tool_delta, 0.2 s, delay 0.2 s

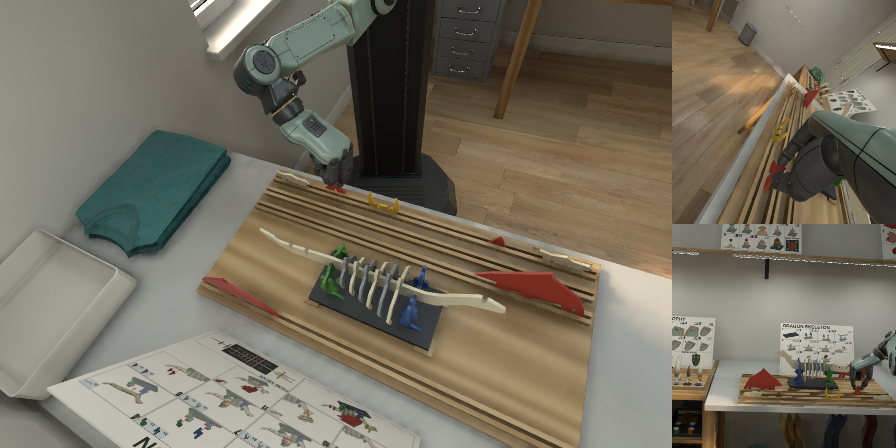R -85 572 480, -3 99 -15, 86 -5 -51, 3, tips 19 39 148, 22 69 150, 8 53 80, -14 50 71. Base. Camera 656, -12 84 53, 99 14 0

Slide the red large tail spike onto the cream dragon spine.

R458514450506499540497t501509497i501492497m500501496r500502496 B500500500
